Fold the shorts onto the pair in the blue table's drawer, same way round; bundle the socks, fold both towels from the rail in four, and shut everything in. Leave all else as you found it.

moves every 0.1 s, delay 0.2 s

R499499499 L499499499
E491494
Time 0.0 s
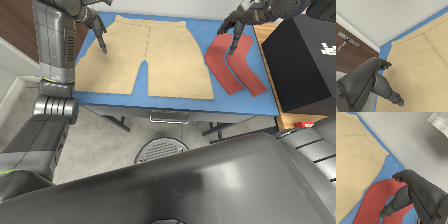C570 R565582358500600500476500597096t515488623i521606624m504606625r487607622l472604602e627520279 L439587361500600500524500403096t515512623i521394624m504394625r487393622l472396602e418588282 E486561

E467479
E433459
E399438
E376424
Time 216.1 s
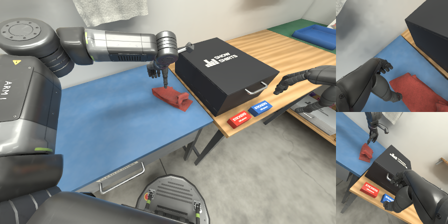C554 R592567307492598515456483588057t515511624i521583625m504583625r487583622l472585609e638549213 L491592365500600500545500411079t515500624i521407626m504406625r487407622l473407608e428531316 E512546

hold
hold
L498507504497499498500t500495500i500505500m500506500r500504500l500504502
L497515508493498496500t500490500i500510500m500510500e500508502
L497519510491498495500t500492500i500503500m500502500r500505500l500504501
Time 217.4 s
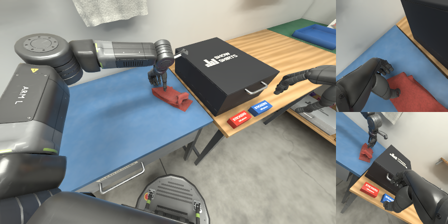C554 R591567307492598516456483588057t515511624i521583625m504583625r487583622l472585609e638549213 L491605368506599488547486413058t515489625i521415625m504416625r487414622l473414609e429538318 E512546

L499505499
hold
Li500499500
hold
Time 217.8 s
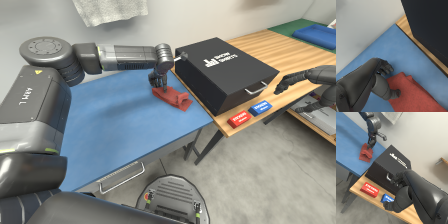C554 R591567307492598516456483588057t515511624i521583625m504583625r487583622l472585609e638549213 L491607369506599488547487413058t515490625i521417626m504416625r487415622l473414609e429540319 E512546

hold
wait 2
L499503498498500499500t500499500i500501500m500501500r500505500l500505500
L500503497t500492500i500504500m500502500r500507500l500506500
L500503496497500499500t501481497i500510499m500505499
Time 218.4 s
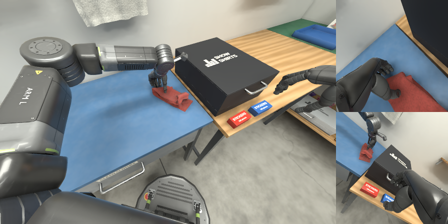C554 R591567308492598515456483588057t515511624i521583625m504583625r487583622l472585609e638549213 L491607369506599489547487413058t515490625i521417625m504417625r487416622l473414609e429540319 E512546

L501503495t502478497i500512499m500506499r500503500l500502500
L500503495497500499500t502473493i500518497m500510498r500505500l500505500
L500502495t501482495m500510499r500507500l500507500
L500501496498500499500t500491498i500508499m500508500r500508500l500508500
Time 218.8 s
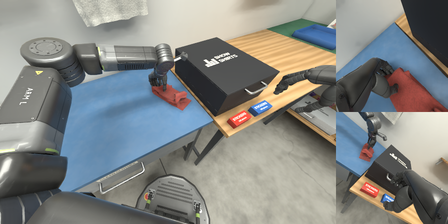C554 R592567308492598515456483588057t515511624i521583625m504583625r487583622l472585609e638549213 L491608368507599487547485413031t516471622i521427624m504422624r487422622l473420609e429540319 E512546

L500500497498500498500t500501502m500505501r500508500l500508500
L500500497497500498500t499505503i500501501r500507500l500507500
L500500497497500499500t499506503m500502501r500506500l500506500
L501500497498500499500t499506502i500500501m500502501r500505500
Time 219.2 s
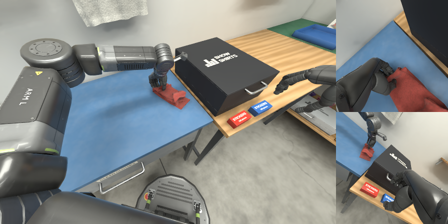C554 R591567307492598516456483588057t515511624i521583625m504583625r487583622l472585609e638549213 L492608367509598484547481414012t516461621i521436623m504432624r487432622l473430609e429541319 E512546

L501501496498500499500t500503501i500501501l500503500e501498500
L500501496t500502501m500502500r500503499l500503500
L500502496t500500501i500502500
L500502496t500495498i500504499m500503499r500503500l500502500
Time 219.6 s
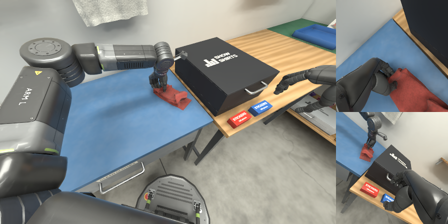C554 R591567307492598515456483588057t515511624i521583625m504583625r487583622l472585609e638549213 L492608366510598481547478415016t516466623i521436624m504434625r487437622l473435609e429540319 E512546

L500502496t500494498l500502500
Lt500497499i500502500m500502500
Lt500500501i500501500
Lt500498500
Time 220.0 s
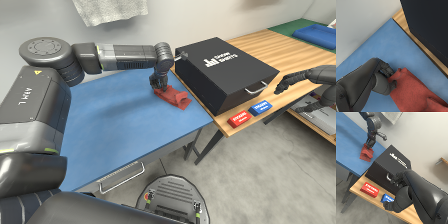C554 R591566307492598516456483588057t515511624i521583625m504583625r487583622l472585609e638549213 L493608365511598480547478415010t516463622i521439624m504437624r487440622l473438609e429540319 E512546

Lt500491497i500505498m500503499r500501500l499501500
Lt501485494i500509497m500505498r500502500
Lt502478491i500513496m501507498l500501500
Lt503477490i499513496m501507498
Lt503476489i499514495l500501500
Lt503475488i499516494m500508497r500502500l500502500
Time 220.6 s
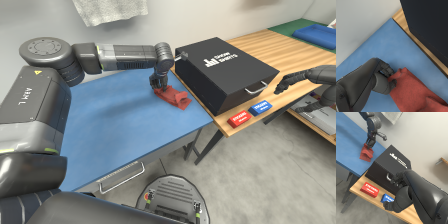C554 R591566307492598516456483588057t515511624i521583625m504583625r487583622l472585609e638549213 L493608365511597480547478415005t516460622i521441624m504440624r487442622l472440609e429540319 E512546

Ll500502500
Lm500508497r500503499l500502500
Lt503474488i499517494m500508497l500502500
hold
Lt503474487i500518493m501508497r500502500
Lt503473487m501509497r500503500l500501500
hold
Li499519493l500501500
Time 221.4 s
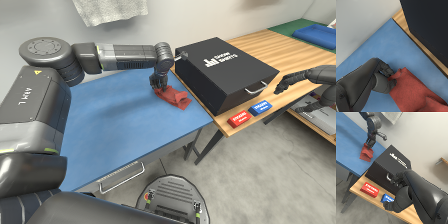C554 R591566307492598516456483588057t515511624i521583625m504583625r487583622l472585609e638549213 L493608365511597480547478415004t516460622i520441625m504441625r487444622l473443609e429540319 E512546

Li498519493m500509496l500501500
Lt502472486l500501500
Lm500510496r501502500l500501500
L499502499t503471486i499519492l500501500
hold
Li498520492r500502499l500501500
Lt502470485
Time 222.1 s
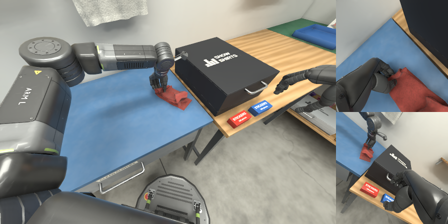C554 R591567307492598515456483588057t515511624i521583625m504583625r487583622l472585609e638549213 L493608365511598481547478415004t516460623i521441626m503443625r487447622l473445609e429540319 E512546

hold
Ll500501500
Lm501509496
L498502498
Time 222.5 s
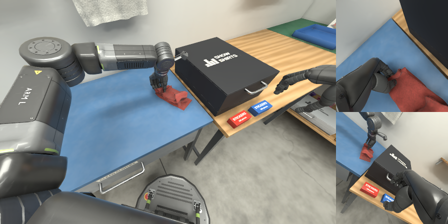C554 R591567307492598515456483588057t515511624i521583625m504583625r487583622l472585609e638549213 L493608365511598481547478414003t515460623i517441625m503443625r487447622l473446609e429540319 E512546

L500495496502501502500
L502487494506501503500
L503481494509501504500m501509496
L504479494509501505500r500501500
L505481493507501504500
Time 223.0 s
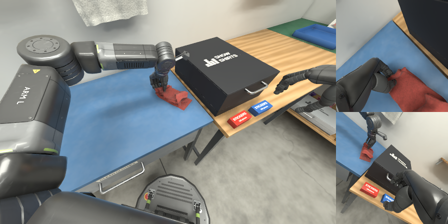C554 R591566307492598515455483588057t515511624i521583625m504583625r487583622l472585609e638549213 L494605364508598484546482413003t515460623i517441626m503444625r487448622l473447609e429538318 E512546

L506484493506501503500
L506485493506501503500
L507485492506501503500e510488499
L507486492505500503500e509486498
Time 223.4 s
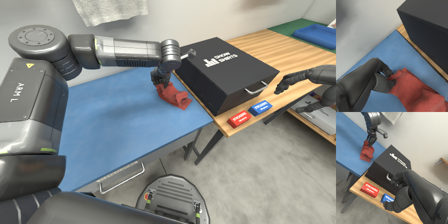C554 R591566307492598516456483588057t515511624i521583625m504583625r487583622l472585609e638549213 L496598362502600495546495411003t515460623i517441626m504444625r487448622l473447609e431534318 E512546

L506486492505500502500e509488498
L503490495503501502500e505494499
hold
L499500500500500500500
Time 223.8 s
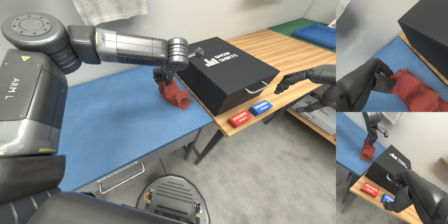C554 R591566307492598515456483588057t515511624i521583625m504583625r487583622l472585609e638549213 L499592359498600504545504411003t515460623i517440626m504444625r487448622l473447609e435528317 E512546

hold
hold
hold
L504497494502500501500
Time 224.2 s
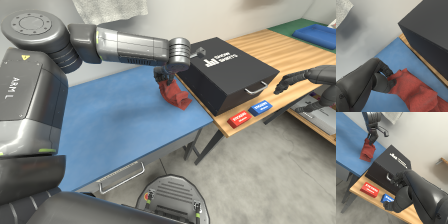C554 R591567307492598515455483588057t515511624i521583625m504583625r487583622l472585609e638549213 L499591359497600505544505411003t515459623i517440626m504444625r487448622l473447609e435528317 E512546

L509495489504500502500
L512494487505501502500
L513495487505501502500
L512495487505500502500
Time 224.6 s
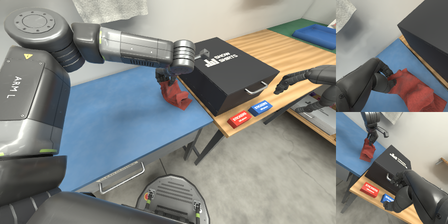C554 R591566307492598516455483588057t515511624i521583625m504583625r487583622l472585609e638549213 L502590356496600508544510411003t515459623i517440626m504444625r487448622l473447609e438527317 E512546

L512495487505501503500i503522491r500501500
L512499487505501503500
L513504487506501503500
L513507486507501503500
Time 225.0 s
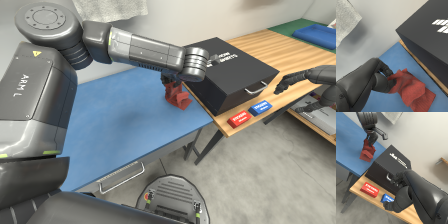C554 R591567307492598515456483588057t515511624i521583625m504583625r487583622l472585609e638549213 L507589351492598516542518411003t515459623i517440626m504444625r487449622l473447609e444526317 E512546

L513507485507501503500e524501499
L512511486505501502500e523503499
L510513489504500501500
L505509493502500501500
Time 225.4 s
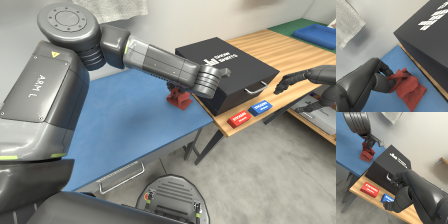C554 R591567307492598515456483588057t515511624i521583625m504583625r487583622l472585609e638549213 L513592346488596525540528413003t515459623i517440626m504443625r487449622l473447609e453526317 E512546

hold
hold
hold
hold
